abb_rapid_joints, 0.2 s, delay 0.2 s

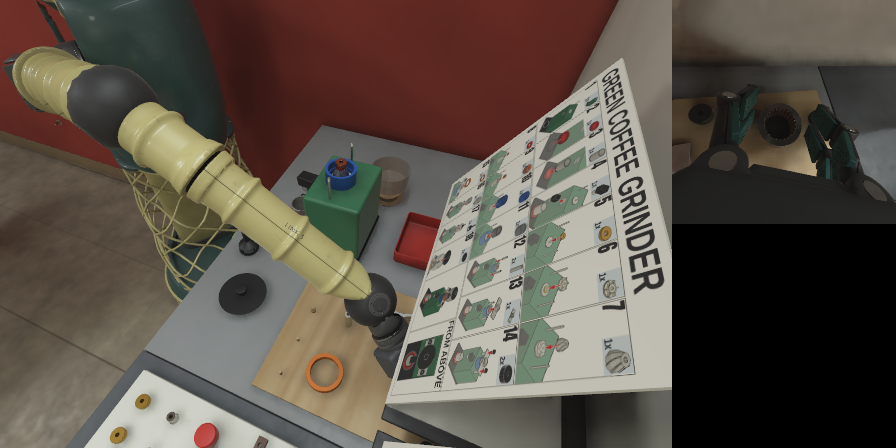R joints 108 -12 25 57 -87 -19 77, 1076 145 817, 72 14 -68, 19 -98 0, 71. Torso joints 560. Camera 1130 -86 1491, -56 35 -75, 55 84 -2
MoveAbsJ [107.6,-11.5,24.8,57.0,-86.8,-19.0,76.5], vmax, fine, tool0;
g_MoveTo 71.1;
Set_torso [559.7];

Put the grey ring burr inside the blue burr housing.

MoveAbsJ [107.7,-11.5,24.8,57.0,-86.8,-19.0,76.5], vmax, fine, tool0;
g_MoveTo 45.1;
